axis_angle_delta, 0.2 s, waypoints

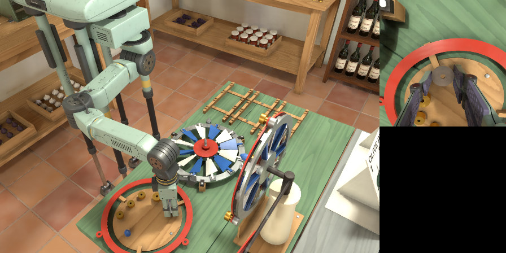R 652 -373 26, 0 0 -100, 60 -80 0, 40. Base. Camera 1052 -776 907, -44 58 -69, 82 56 -5

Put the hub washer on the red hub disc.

position: 0.0 0.0 0.0; rotation: -0.10 -0.17 -0.98 0.5; gripper: 3.3
base: 0.0 0.0 0.0
